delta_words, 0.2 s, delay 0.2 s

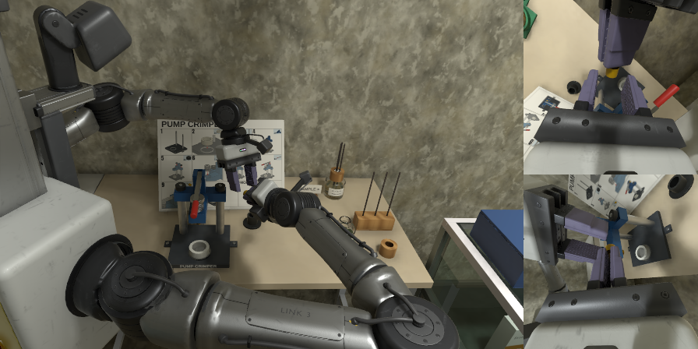R 7 510 732, -52 37 77, 59 80 1, 5. L -18 501 770, 21 92 -32, -83 0 -55, 38. Base. Camera 763, 3 52 85, 100 -6 0

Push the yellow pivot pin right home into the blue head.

R right 0 close 5 L right 4 down 23 near 7 B500500500
